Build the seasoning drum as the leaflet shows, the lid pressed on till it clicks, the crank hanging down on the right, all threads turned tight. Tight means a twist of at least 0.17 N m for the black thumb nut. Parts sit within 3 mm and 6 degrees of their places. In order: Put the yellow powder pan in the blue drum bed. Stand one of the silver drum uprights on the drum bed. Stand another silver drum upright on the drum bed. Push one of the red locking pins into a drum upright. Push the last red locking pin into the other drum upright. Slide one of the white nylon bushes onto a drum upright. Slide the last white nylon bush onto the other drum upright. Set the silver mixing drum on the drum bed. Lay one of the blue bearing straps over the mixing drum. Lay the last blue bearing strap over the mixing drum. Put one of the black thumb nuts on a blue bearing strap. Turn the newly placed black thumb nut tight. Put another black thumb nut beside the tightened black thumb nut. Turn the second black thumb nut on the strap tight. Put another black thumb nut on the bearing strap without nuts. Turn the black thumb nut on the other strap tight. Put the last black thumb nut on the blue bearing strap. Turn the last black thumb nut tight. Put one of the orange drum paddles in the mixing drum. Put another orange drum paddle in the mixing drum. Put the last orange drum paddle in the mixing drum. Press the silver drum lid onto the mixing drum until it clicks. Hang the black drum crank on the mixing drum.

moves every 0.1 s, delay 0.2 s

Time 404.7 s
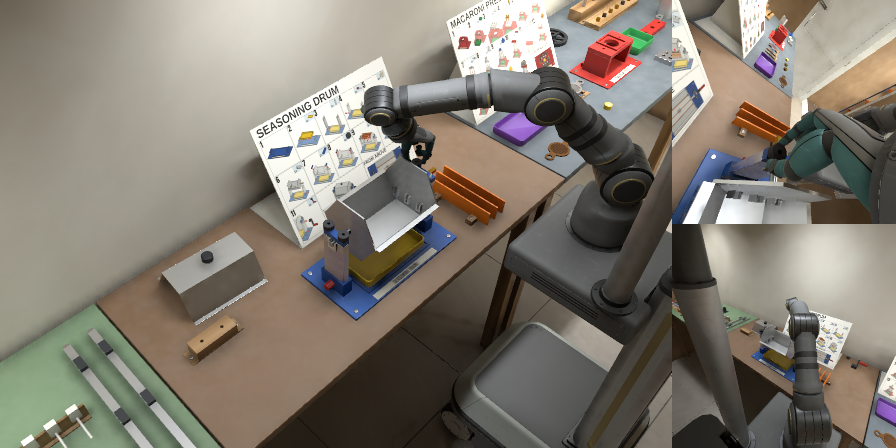C546 R544729521499600499589501546013t513522604i512557605m506538553e600669498

R501499500501419500500t500499500i500501500m500499504
R501499500500419500500t500499500m500500505
R501499500500419500500i500501500m500500505
R502499500500419500500m499500505
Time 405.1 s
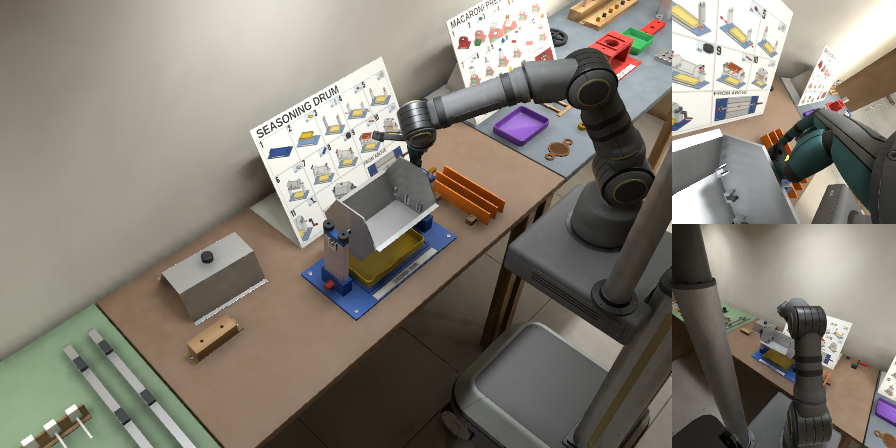C546 R544729521500600499527501596016t512520604i512559605m506537554e615658495

R502499500500421501500
R502499500500430501500m500499503
R501498501500441502500m500500501
R500498502500451502500m500500501
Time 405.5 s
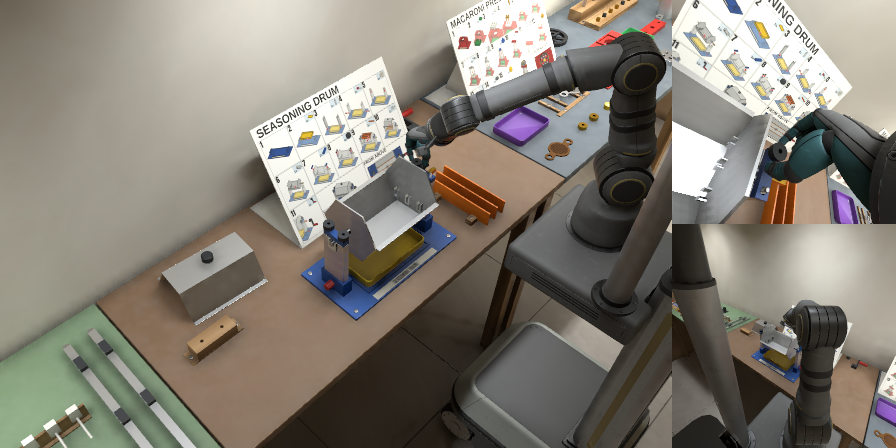C546 R545729520502600499445502583017t512519604i513560605m505537561e633651495

R499498503500455502500
R499498504500457502500
R499498503500456502500
R499498502500455502500
